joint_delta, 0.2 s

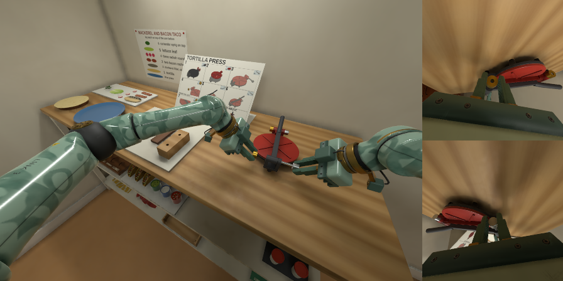R joints 90 63 -77 118 102 -65 -8, 538 -190 56, 38 49 -79, -92 25 -28, 18. L joints 93 21 -80 85 115 -66 -34, 574 -52 55, 7 -66 -75, 92 -24 30, 24. Torso joints 220. Base. Head 11 40. Camera 203 16 403, 76 15 -64, 19 -98 0

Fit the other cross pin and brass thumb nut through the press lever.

R499496503490519497471482 L522450493395633395517477 E499500
